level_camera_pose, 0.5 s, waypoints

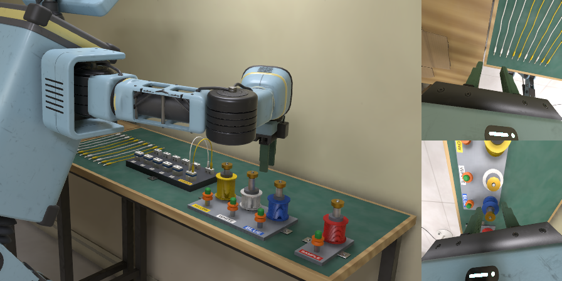R 159 459 1263, 1 100 1, 41 -1 91, 42. L -491 444 1770, -1 100 0, 73 0 -69, 39. Base. Camera 605, 1 30 95, 100 -3 0
R540615566501600501541499591042 L377611693499600500573500431039 B500500500

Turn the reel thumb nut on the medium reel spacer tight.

R518607586500600500511499599070
